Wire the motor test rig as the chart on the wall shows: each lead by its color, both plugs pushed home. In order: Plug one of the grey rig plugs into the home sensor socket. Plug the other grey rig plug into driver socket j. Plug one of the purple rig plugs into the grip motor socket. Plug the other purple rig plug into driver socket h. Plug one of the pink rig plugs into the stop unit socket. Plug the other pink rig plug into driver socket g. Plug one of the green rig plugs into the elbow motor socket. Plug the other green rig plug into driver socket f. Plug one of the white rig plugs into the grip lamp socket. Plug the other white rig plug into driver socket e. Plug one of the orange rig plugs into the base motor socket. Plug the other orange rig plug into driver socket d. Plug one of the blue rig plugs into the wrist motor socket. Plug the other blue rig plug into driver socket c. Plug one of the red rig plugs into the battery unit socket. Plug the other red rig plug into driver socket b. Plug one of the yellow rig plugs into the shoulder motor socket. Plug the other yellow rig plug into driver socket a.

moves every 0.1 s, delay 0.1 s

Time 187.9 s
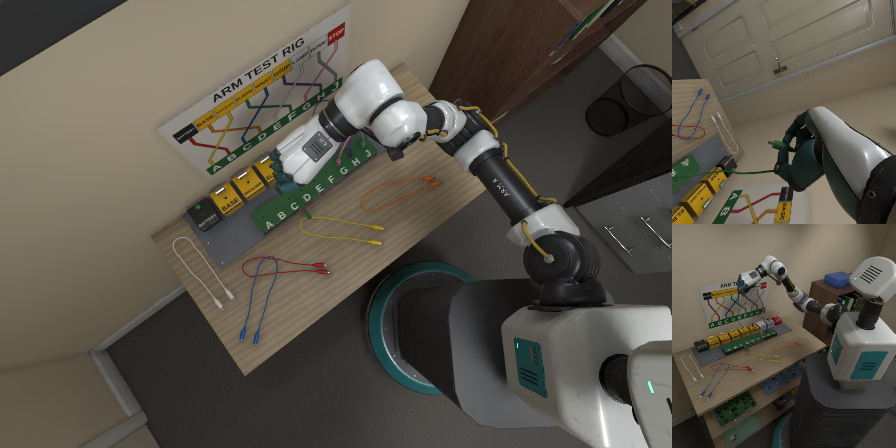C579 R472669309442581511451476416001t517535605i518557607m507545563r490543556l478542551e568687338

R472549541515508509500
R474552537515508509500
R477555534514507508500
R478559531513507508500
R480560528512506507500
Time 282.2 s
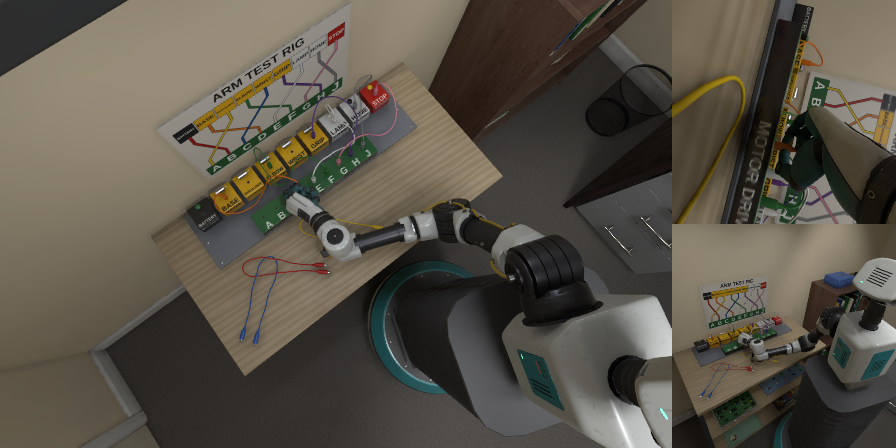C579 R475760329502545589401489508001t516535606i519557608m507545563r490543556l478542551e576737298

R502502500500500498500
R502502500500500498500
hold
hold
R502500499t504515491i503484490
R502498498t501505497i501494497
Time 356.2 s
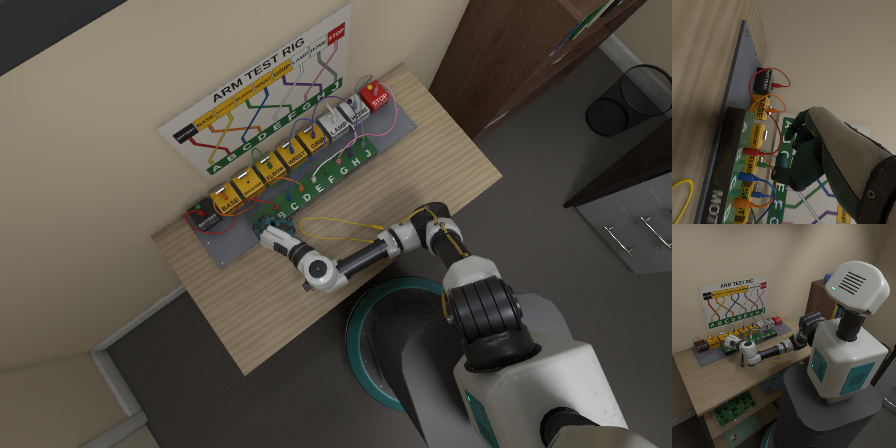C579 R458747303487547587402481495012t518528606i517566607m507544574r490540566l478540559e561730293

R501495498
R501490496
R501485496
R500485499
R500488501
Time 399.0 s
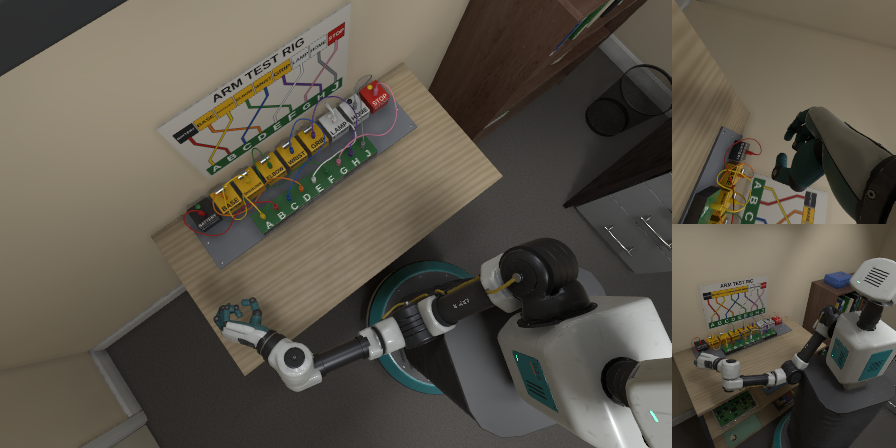C579 R439731248472544585404489474011t517529606i517566608m506543574r490540566l479539559e549732234

done
